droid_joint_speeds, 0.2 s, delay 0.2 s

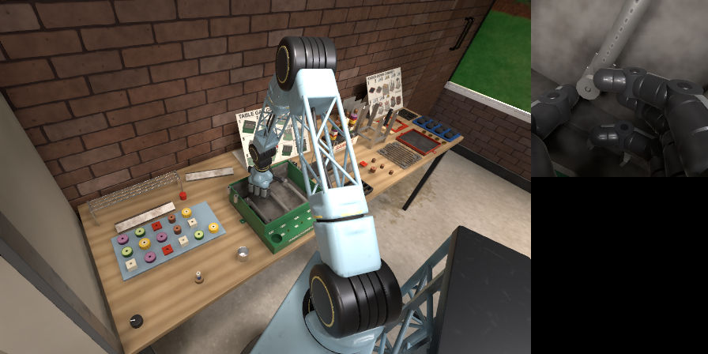R joints 40 49 1 108 -21 18 -119, 550 -430 42, 2 -14 -99, -17 97 -14, 42, tips 0 -59 175, 30 -15 154, 0 6 175, -30 -20 145. Torso joints 593. Base. Camera 106 316 947, 37 -63 -68, -82 -57 9

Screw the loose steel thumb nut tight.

[0.05, -0.07, -0.04, 0.18, -0.05, -0.13, -0.01, 0.75, 0.000, 0.014, 0.000, 0.000, 0.001, -0.005, 0.000, 0.000, 0.000, 0.000, 0.000, 0.000, 0.000, 0.002, 0.000, 0.00]
